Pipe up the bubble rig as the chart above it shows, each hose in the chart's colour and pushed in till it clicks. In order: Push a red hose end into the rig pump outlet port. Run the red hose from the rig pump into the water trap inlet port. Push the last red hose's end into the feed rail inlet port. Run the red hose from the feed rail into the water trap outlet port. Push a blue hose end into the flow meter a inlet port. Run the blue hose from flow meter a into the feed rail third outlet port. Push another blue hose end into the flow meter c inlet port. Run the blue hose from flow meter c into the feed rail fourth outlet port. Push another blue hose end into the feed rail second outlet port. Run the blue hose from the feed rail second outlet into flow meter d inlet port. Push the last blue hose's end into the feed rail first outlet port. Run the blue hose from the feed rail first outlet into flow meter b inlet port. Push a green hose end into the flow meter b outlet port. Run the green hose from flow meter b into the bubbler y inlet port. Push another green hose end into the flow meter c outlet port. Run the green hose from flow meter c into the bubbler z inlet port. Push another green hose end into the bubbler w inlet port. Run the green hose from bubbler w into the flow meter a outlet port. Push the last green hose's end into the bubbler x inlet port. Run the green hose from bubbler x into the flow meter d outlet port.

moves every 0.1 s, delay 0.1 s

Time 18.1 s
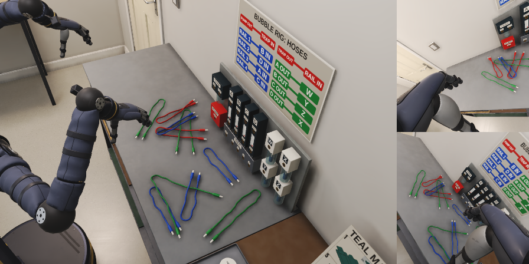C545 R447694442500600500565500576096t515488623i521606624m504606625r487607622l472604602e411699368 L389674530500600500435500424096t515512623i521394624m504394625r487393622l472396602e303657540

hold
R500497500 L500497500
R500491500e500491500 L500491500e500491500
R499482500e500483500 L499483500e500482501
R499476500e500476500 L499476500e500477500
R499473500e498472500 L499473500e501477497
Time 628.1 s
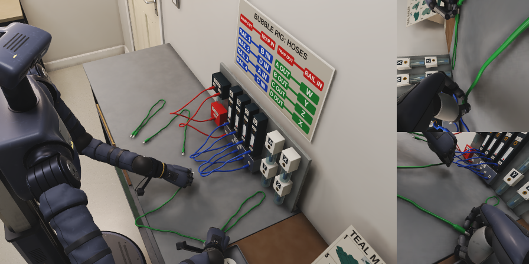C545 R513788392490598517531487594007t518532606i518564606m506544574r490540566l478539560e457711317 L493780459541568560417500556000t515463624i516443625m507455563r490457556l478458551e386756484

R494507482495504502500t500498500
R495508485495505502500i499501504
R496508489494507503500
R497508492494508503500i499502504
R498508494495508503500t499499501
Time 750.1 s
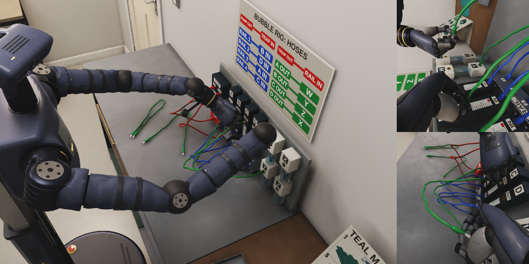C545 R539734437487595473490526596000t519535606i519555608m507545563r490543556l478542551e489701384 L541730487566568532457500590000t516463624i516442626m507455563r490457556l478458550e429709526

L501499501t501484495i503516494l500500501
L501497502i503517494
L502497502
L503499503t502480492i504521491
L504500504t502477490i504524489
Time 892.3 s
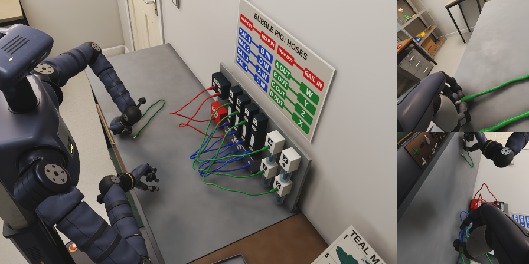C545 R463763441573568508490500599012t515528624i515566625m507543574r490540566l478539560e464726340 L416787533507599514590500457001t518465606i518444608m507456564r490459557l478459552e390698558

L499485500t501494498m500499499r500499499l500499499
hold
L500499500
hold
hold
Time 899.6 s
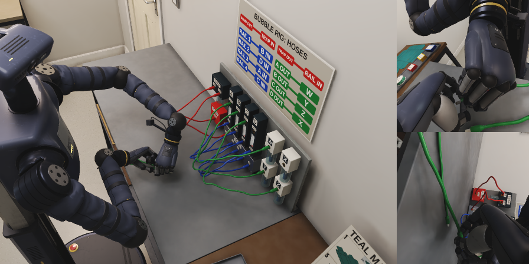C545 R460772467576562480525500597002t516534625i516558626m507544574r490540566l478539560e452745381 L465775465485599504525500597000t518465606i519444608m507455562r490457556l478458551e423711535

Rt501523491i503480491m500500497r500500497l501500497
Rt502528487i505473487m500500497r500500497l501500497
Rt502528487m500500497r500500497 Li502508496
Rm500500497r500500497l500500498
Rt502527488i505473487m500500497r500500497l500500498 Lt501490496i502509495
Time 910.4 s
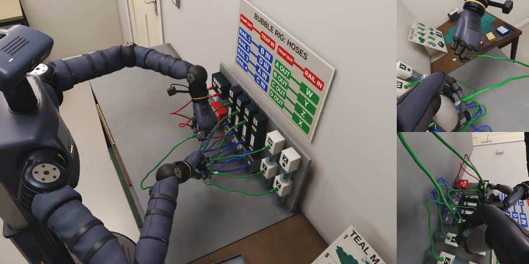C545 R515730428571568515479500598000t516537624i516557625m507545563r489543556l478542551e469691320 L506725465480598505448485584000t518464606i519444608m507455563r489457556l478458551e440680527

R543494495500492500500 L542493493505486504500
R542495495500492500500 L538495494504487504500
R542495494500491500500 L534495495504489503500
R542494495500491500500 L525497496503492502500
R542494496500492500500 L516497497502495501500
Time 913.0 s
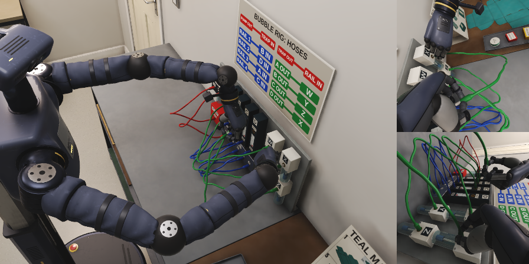C545 R568727432566568532456500590000t516537624i516557625m507545563r489543556l478542551e485691350 L527721461471595507431474567000t518464606i519444608m507455563r489457556l478458551e451675502

R501500500
hold
hold
R502499500t505529487i507469483
R503499499t505531485i507467481
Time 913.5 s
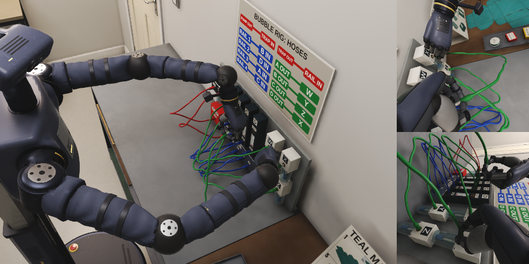C545 R568727432566568532456500590000t516537624i516557625m507545563r489543556l478542551e486691350 L527721461471595507431474567000t518464606i519444608m507455563r489457556l478458551e451675502

R504499500
R505499501t504532484i507467481 Lt502486493i503514491
R505499501
R506500501
R507500502
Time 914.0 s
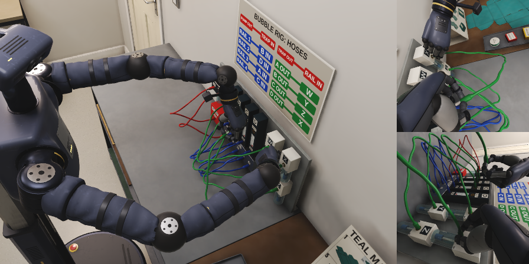C545 R569727432565569532456500590000t517537624i516556625m507545563r489543556l478542551e486691352 L527721461471595507431474567000t518464606i519444608m507455563r489457556l478458551e451675502

R508500502
hold
hold
hold
R505500501
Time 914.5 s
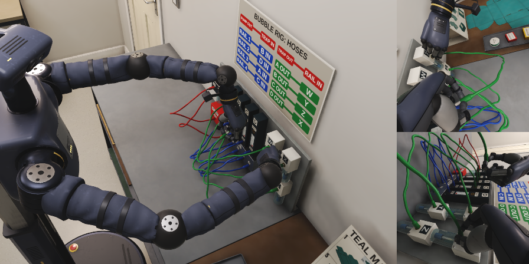C545 R570727433565569532456500590000t517538624i516557625m507545563r489543556l478542551e486691353 L526721461471595507431474567000t518464606i519444608m507455563r489457556l478458551e451675502

hold
Rt502529487i506470484
R503500500t501513495i502485494
R501500499t500499500i500501500
R501500499t500499500i500502500
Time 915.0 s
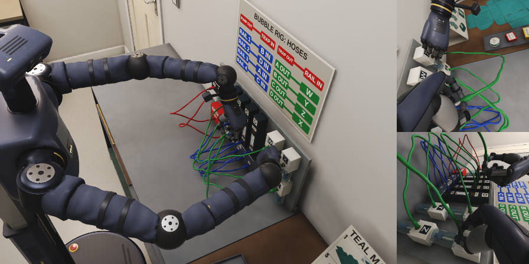C545 R570727433565569532456500590000t517537624i516557625m507545563r489543556l478542551e486691353 L526721461471595507431474567000t518464606i519444608m507455563r489457556l478458551e451675502

R500500499t500498500i500503500
Rt500497500i500503500
Rt499493500i499505500m500500502r500499502l500499501
R497497499i499505500m500499507r500498506l501498505
R494493498t498497500i499502500m500499505r500499504l500499504
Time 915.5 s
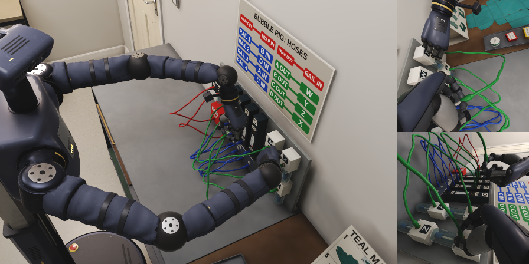C545 R570727432566568532456500590009t517531624i516563625m507545564r490542557l478541552e486690351 L527721461471595507431474567000t518464606i519444608m507455563r489457556l478458551e452675502

R492490497m500498505r501497504l501498504
R492489498t499500500m500498504r501498504l501498503
R494492498l501499503
Rm499500502r500500502
Rm499501502r499500502
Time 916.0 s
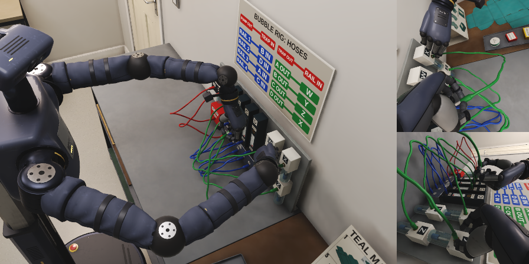C545 R566722431566568532456500590010t515529624i515565625m507542571r491539564l479538558e485689348 L527721461471595507431474567000t518464606i519444608m507455563r489457556l478458551e452675502

Rl500500501
Rt500501500i500499500m500501502r500501501
R500503500t500504499i501496499m500501501
R501509501t500501500i500499500m500501501
R502511501
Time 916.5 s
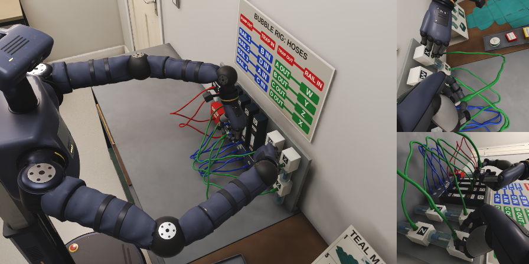C545 R566723431566568532456500590007t515531624i516563625m506543574r490540566l479539559e485690348 L527721461471595507431474567000t518464606i519444608m507455563r489457556l478458551e451675502

R501509501
R500505501
hold
hold
hold
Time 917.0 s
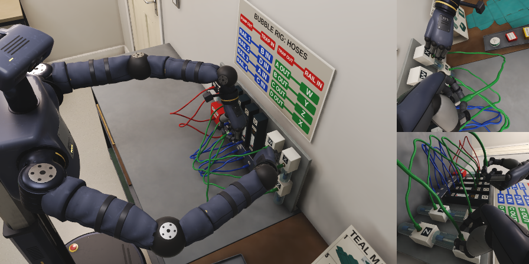C545 R567727431566568532456500590009t515530624i515564626m506543574r490540566l479539559e485691349 L527721461471595507431474567000t518464606i519444608m507455563r489457556l478458551e451675502

hold
Rt500505500i501495500
hold
Rt500505500i501494500
Rt500505500i500495500
Rt500505500i500495500
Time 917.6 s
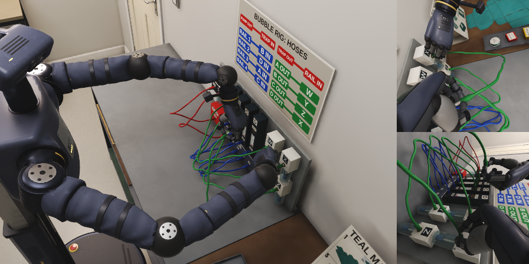C545 R567727431566568532456500590001t515535625i516558626m506544574r490540566l479539559e485691349 L527721461471595507431474567000t518464606i519444608m507455563r489457556l478458551e451675502

Rt500501500
Rt500506498i501493498m500500499l500501500
Rt501511496i502488496m500500497r500500497l501501498
Rt501513496i502488496
Ri502488496m500500497r500500497l501500497
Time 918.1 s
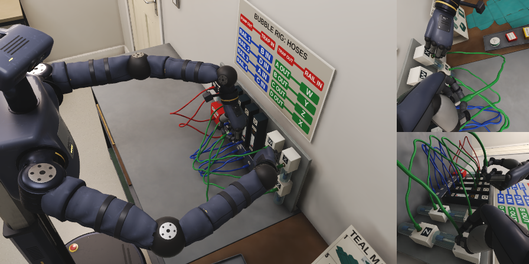C545 R567727431566568532456500590000t516537625i516555626m506544572r490540564l479539558e485691349 L527721461471595507431474567000t518464606i519444608m507455563r489457556l478458551e451675502

Rm500500497r500500497
Rm500500497l500500498
Rm500500497r500500497l500500498
hold
Rm500500497r500501497l500501498
Rt501518494i503483493m500500497
R502500501t503529487i506472486m500501498r499501499
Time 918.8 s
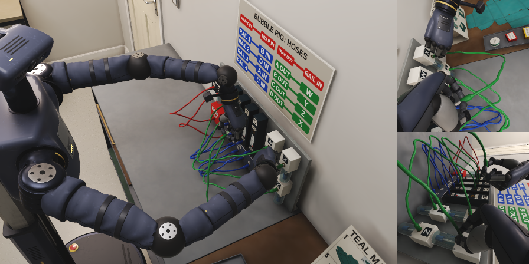C545 R567727431566568532456500590000t516537625i516555626m506544566r491541558l479540553e485691349 L527721461471595507431474567000t518464606i519444608m507455563r489457556l478458551e451675502

R503500502t505538479i508463477m500501499r499501499l500501499
R504499502t505541476i509461474m500501499
R505499503r500501499l500501499 Li503514490
R506499503t505540477m500500499r500501499
hold
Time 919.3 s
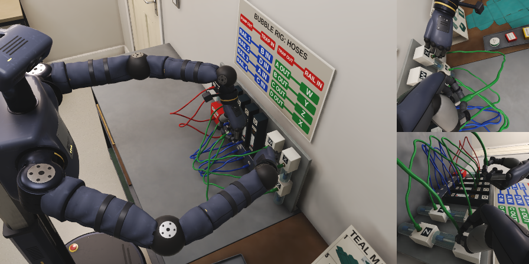C545 R567727432565569532456500590000t516538624i516554625m506545564r490542557l478541552e485691350 L526721461471595507431474567000t518464606i519444608m507455563r489457556l478458551e452675501

Rm500500499r500501499l500500499
hold
R506500502
hold
hold
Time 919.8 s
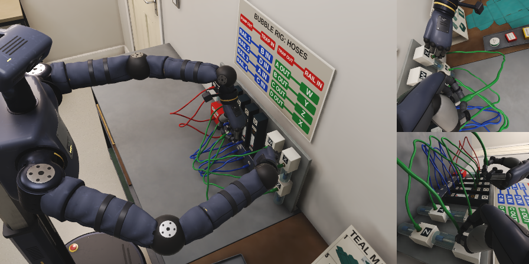C545 R567727432565569532456500590000t516538624i516554626m506545563r490543556l478542551e485691350 L526721461471595507431474567000t518464606i519444607m507455563r489457556l478458551e451675501

hold
R507500503
R509499503
R511499503
R512499504
R513500505
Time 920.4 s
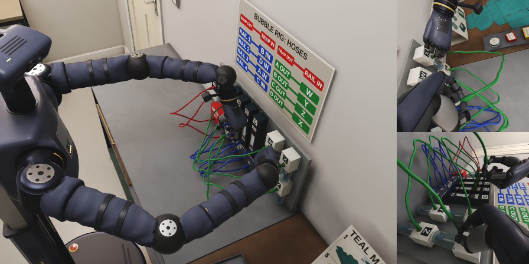C545 R568727432565569532456500590000t517538624i517554626m506545563r490543556l478542551e486691351 L526721461471596507431474567000t518464606i519444607m507455563r489457556l478458551e451675502

R514500506
R512500506
R513499505
hold
hold
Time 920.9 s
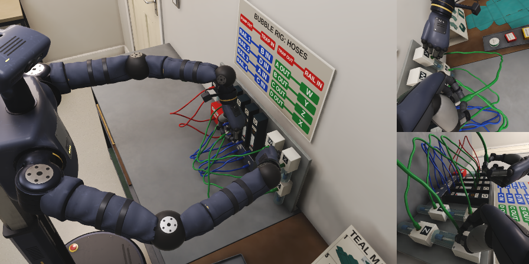C545 R569727432565569532456500590000t517539624i517554626m506545563r490543556l478542551e486691354 L526721461471596507431474567000t518464606i519444607m507455563r489457556l478458551e452675501

hold
hold
hold
R506500503e500496497
R501500500t503534482i507467480m500500501r500500501l500500501
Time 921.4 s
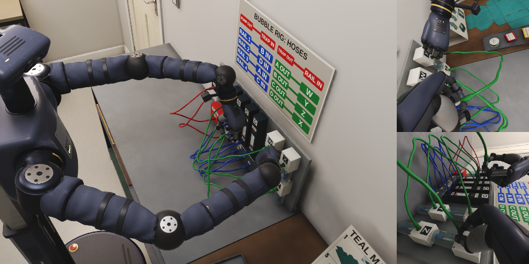C545 R569727432565569532456500590000t517539624i517554626m506545563r490543556l478542551e486691354 L526721461471596507431474567000t518464606i519444607m507455563r489457556l478458551e451675501

R499500499t500514493i502486493m500501504r500499502l500500503
R498499499t499495499i499506499m500499509r500496506l501499505
R498499500t499490500i499511500m500498509r500498505l501498506
R497498500t499489501i499512500m500498505r500499504l501498505
R494491497i499508501m500500503r500500502 L499499499
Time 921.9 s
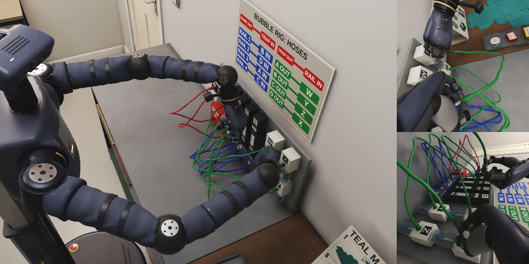C545 R568727432566568532456500590003t515534623i516559625m506544571r490540561l478540556e486690350 L527721462471595507431474567000t518464606i519444607m507455563r489457556l478458551e451675502

R490484494t500498500i500502500r500500502
R482478490t500501500i500499500m500500501r500500502l500500501
R473475488r500500502
R464475484r500500502e484486463 L499499501
R459479482e481486462
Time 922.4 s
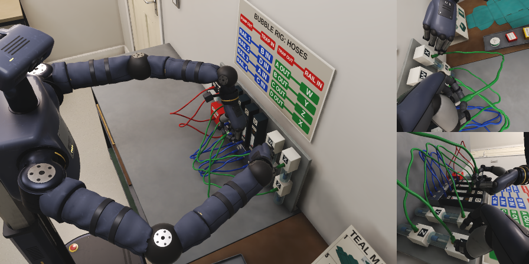C545 R561718428566568532457500590012t515528624i515566625m506543574r490540565l478539559e482686340 L527721461471595507431474567000t518464606i519444607m507455563r489457556l478458551e452675501

R462487482e480489465
R468493485
R478498490
R486499494
R493501497
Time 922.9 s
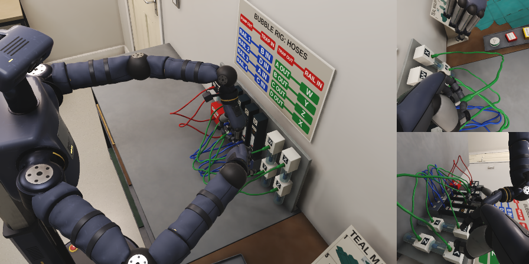C545 R543711419566568532457500590012t515528624i515566625m506543574r490540566l478539559e473682323 L527721461471595507431474567000t518464606i519444607m507455563r489457556l478458551e451675502

hold
hold
hold
R495499506 L498500500499502499500
R489499512500499500500 L496500500498504497500e497500512
R482498519500498500500 L493500501496505496500e494503520
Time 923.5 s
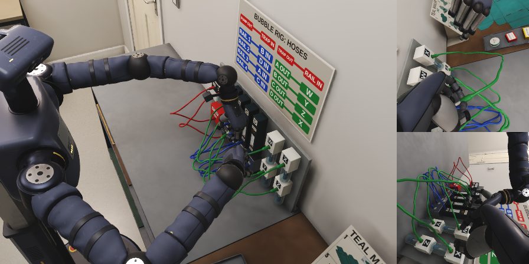C545 R540712419566568532456500590012t515528624i515566625m506543574r490540566l478539559e472682322 L527721461471596507431475568000t518464606i519444607m507455563r489457556l478458551e451675502

R477498525500498500500 L491500502494507494500e492506525
R471498533500497500500 L489501503493510493500
R467498538500496500500 L488501503492511492500
R465497539500496500500 L489500502492509493500
R466497538500497500500 L491500501493507495500
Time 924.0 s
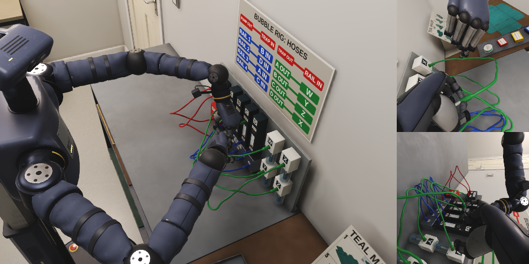C545 R525711436564568536451500587012t515528624i515566625m506543574r490540566l478539559e476680328 L522722462485599499441492581000t518464606i519444607m507455563r489457556l478458551e445680517

R470498533500497500500e511493516 L493500500495506496500
R476498526500497500500 L496500500497504498500
R483498518 L498500500
R489499511
R495500505 L500500500500500500500
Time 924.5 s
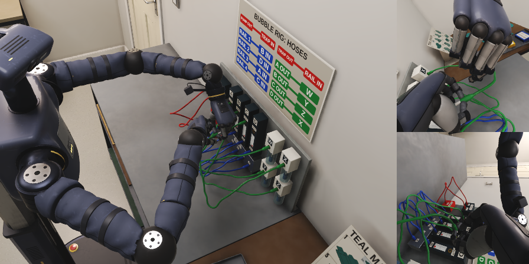C545 R512710450562568538448500585012t515528624i515566625m506543574r490540566l478539559e481677335 L520722462489599493447500585000t518464606i519444607m507455563r489457556l478458551e444683520

R498500502
hold
hold
R501502503501499499500
R502506508502499497500
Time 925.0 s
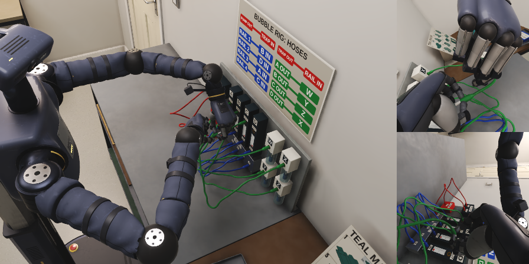C545 R511710451562568538448500585012t515528624i515566625m506543574r490540566l478539559e481678336 L520722462489599493447500585000t518464606i519444607m507455563r489457556l478458551e444683520

R504511514503500495500
R505514517503500494500
R506516515503500496500
R506515511502500497500
R505512505
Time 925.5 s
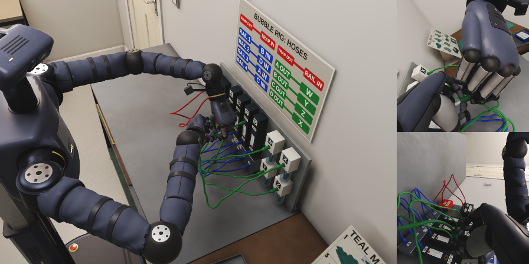C545 R513715458567562542447500585012t515528624i515566625m506543574r490540566l478539559e483682340 L520722462489599493447500585000t518464606i519444607m507455563r489457556l478458551e444683520

R502507502
hold
hold
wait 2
Rt500504500i500497500
Rt500505500i500496500
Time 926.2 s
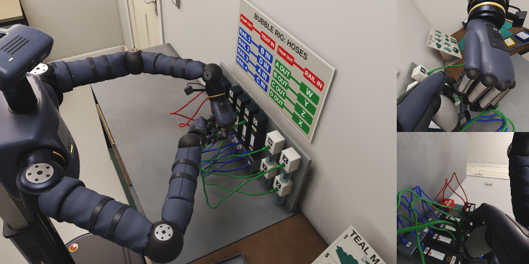C545 R515719460568560542447500585012t515528624i515566625m506543574r490540566l478539559e484684342 L520722462489599493447500585000t518464606i519444607m507455563r489457556l478458551e444683520

Ri500496500
Rt500504500i500496500
Rt500504500i500496500
Rt500502500i500495500
Rt500499500i501495500
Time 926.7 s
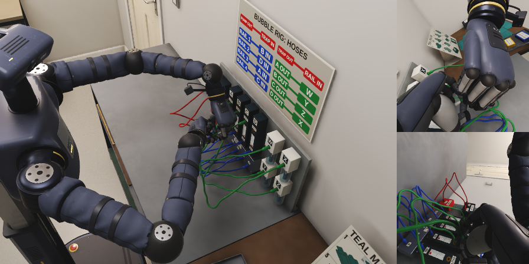C545 R515719460568560542447500585003t515534625i516560625m506543574r490540566l478539559e484684342 L520722462489599493447500585000t518464606i519444607m507455563r489457556l478458551e444683520

Rt500502500i500499500
Rt501507498i501496498m500500499r500500499
R500500499t501512497i501492497m500500497r500500497l501500497
Rt501513496i502490497
Rm500500497r500500497
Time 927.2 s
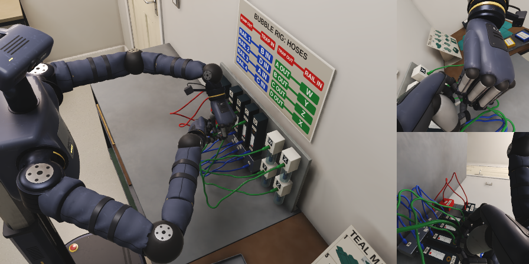C545 R515719460568560542447500585001t515535625i516557625m506544573r490540565l479539559e483684342 L520722462489599493447500585000t518464606i519444607m507455563r489457556l478458551e444683520

Ri502490496m500500497r500500497l501500498
Rm500500497r500500497l501500498
Ri501490496m500500497r500500497l500500498
Rm500500497r500500497l500500498
hold
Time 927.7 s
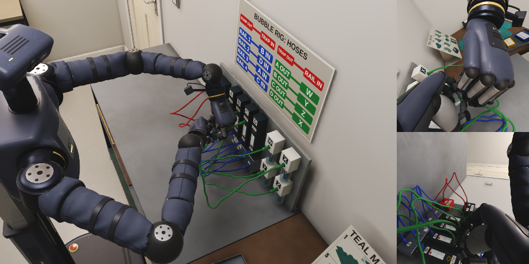C545 R515719460568560542447500585000t515536624i516557625m507544568r490540560l479539554e483684342 L520722462490599493447500585000t518464606i519444607m507455563r489457556l478458551e444683520

Rm500500497r500501498l500501498
hold
Rt501514495i502487495m500501498l500501499
Rt503522491i504479491r499502500
Rt503527488i505474488l500501499
Ri505474487m500500499r499501499
Rr500501499
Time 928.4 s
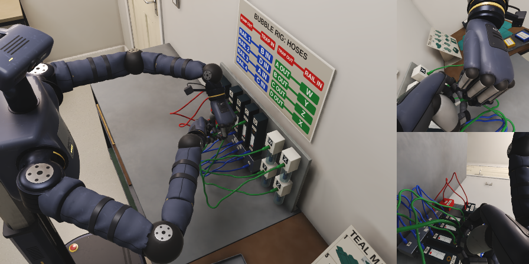C545 R515719460568560542447500585000t515537624i516557625m507545564r490542557l478541551e483684342 L520722462489599493447500585000t518464606i519444607m507455563r489457556l478458551e444683520

Rt504527488r500501499
hold
Lt501489495i502511492
Lt501496499i501504498
Lt500501500i499500500
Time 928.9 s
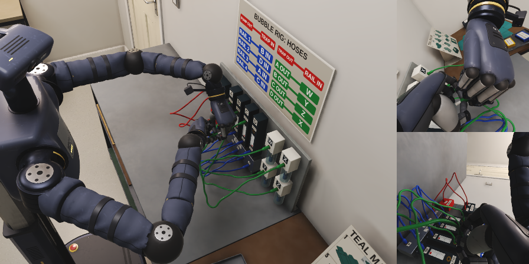C545 R515719460568561542447500585000t516537624i517557625m507545563r490543556l478542551e483684342 L520722462490599493447500585000t519465607i521444608m507455563r489457556l478458551e443683521

Rt502523490i504477489 Lt500502500i498498500
Rt501515495i502484494m500501499r500501499 Lt500503499i499497499
Ri502485495 Lt500504499i499496499
Rt502515495 Lt499507500i499492500m500501505r500502503l500502504
Ri503485494 Lt499504501m500500506r500501503l500501503
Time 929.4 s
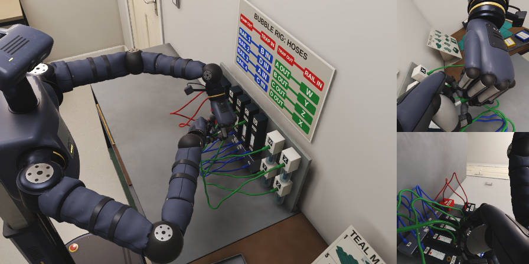C545 R515719460568560542447500585000t515536624i516557625m507546562r490544556l478542551e483684342 L520722462489599493447500585007t519469606i518439607m507455563r489457556l478458551e444683520

Rt503517494i503484494 Li499496501m500500506r500502506l501502505
Lm500500505r500500504l501500503
Rt503518493i502484493 Lt500499500m500501504r500500504l500500503
Lm500501503l500500502
L500499500m500501502r500500502
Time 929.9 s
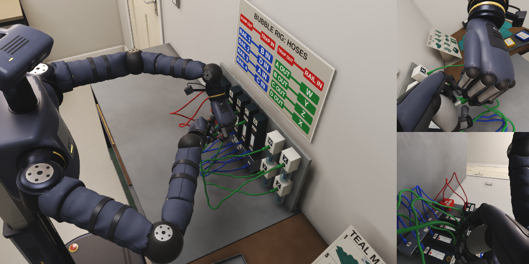C545 R515719460568560542447500585000t515536624i516557625m507546562r490544556l478542551e483684342 L520722462489599493447500585012t518472607i517434608m507456572r490459563l478460557e444683520

Rt503518494 L501493501l501500501
L503485503r500501501l501500501
L502477508501500499500
L499473515502500497500r500501501l500501501
L488478528503500494500e484486528
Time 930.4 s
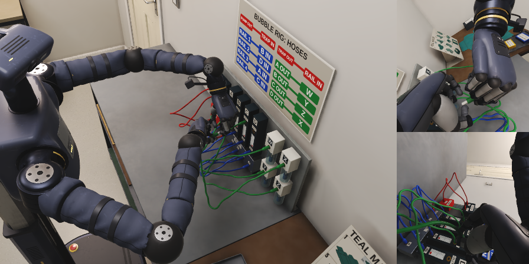C545 R515719459568560542447500585000t515536624i516557625m507546562r490544556l478542551e483684342 L521715464491599494447500585011t518472607i517434608m507457574r490460565l479460559e444680520

R500499501 L476487539505500491500e471492544
R503499504499501501500 L472491546505500488500
R508498506498503503500 L477492545505501486500
R517498508498505504500 L491492537503502484500
R525500509498506505500 L504493527500502483500
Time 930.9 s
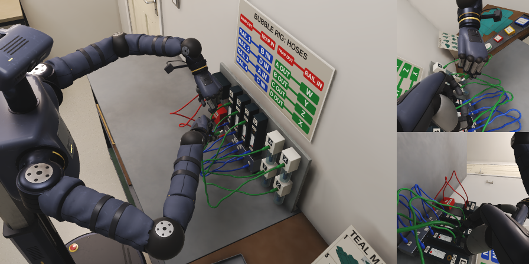C545 R517718461567563539449500586000t515536624i516557625m507546562r490544556l478542551e484684343 L511708486512599503448504585011t518472607i517434608m507457574r490460566l478461559e429677540

R531504512498506505500 L514494520499501482500
R535509515498505504500e508498527 L518494517498501482500
R535514516t504519493i503483493 L519495517497501481500
R532516516t505522491i504480491 L518495517497500482500
R526517513t504525490i504478490 L516496514497500484500
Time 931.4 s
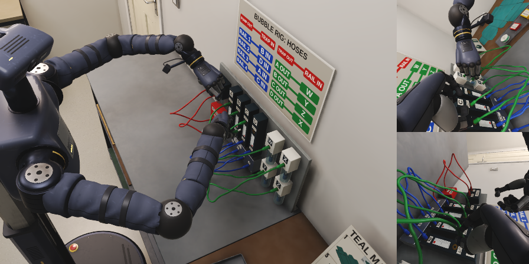C545 R534723468565568532456500590000t515536624i516557625m507546562r490544556l478542551e488683356 L520704496544590499455523586011t518472607i517434608m507457574r490460566l478461559e419683547

R520516509t504527488i505475488 L514496510497500487500
R514513505t504528488 L510498507498499491500
R508509503 L506498505499499494500
R503503501t504520492i503481492
R500501500t503512496i502489496
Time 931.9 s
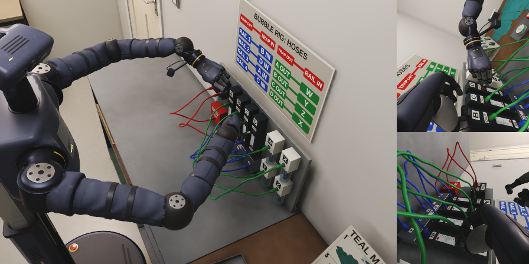C545 R543730472566568532456500590000t515536624i516557625m507546562r490544556l478542551e489689365 L526702501560580497459534585011t518472607i517434608m507457574r490460566l478461559e417688548

hold
hold
hold
R503502500
R505503500
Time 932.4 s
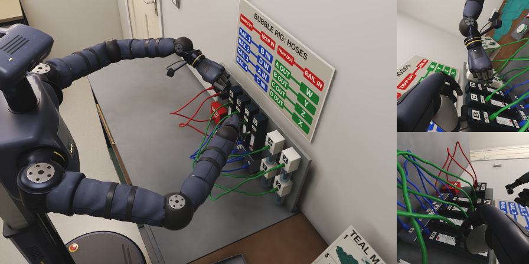C545 R543730472566568532456500590001t516536624i516557625m507546562r490544556l478542551e489690366 L526702501560580497459534585011t518472607i517434608m507457574r490460566l478461559e416689548

R506503501
R506501503
R505499503
R503499502
R503499501
